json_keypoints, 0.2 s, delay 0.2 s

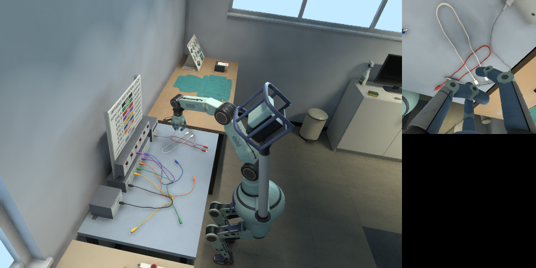R 488 -261 127, -2 -13 -99, 4 -99 13, 32, tips 0 27 108, 20 11 147, -20 11 147. Base. Camera 212 1174 1236, 6 -79 -61, -98 -16 10
{"arm": {"points": [490.5, -244.8, 246.3, 486.8, -235.1, 123.9, 489.0, -286.7, 130.9], "thumb": [0.0, 26.7, 107.6], "index": [19.9, 11.4, 146.6], "middle": [-19.5, 11.3, 146.7]}, "base": [0.0, 0.0, 0.000]}

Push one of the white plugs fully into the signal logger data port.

{"arm": {"points": [481.0, -317.0, 202.9, 470.1, -327.0, 81.0, 452.2, -373.0, 97.6], "thumb": [0.0, 26.7, 107.3], "index": [20.0, 11.5, 146.5], "middle": [-19.3, 11.2, 146.3]}}
